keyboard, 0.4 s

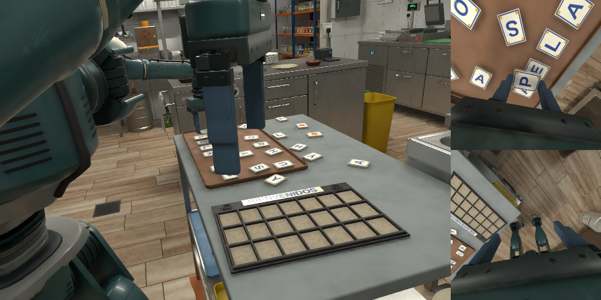R 8 102 302, 0 100 0, -28 0 -96, 110. L -106 349 1148, -1 100 1, -88 0 -47, 51. Base. Camera 404, -3 36 93, 100 9 0

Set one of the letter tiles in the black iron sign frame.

L> d45 f1 s102 q12 x10
